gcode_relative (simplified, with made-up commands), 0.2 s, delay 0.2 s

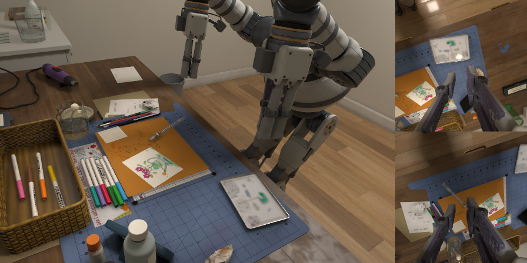R 467 14 189, 18 13 -98, 29 94 17, 21. L 492 359 217, 13 9 -99, 30 95 13, 21. Camera 844 672 497, -45 -70 -56, -86 51 6

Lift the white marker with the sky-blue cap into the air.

T1 G91 G1 X22.0 Y2.4 Z-11.8 A3.7 B-3.0 C-6.5 S20.8
T2 G91 G1 X24.3 Y-9.2 Z-14.3 A2.5 B-2.3 C-6.7 S20.5
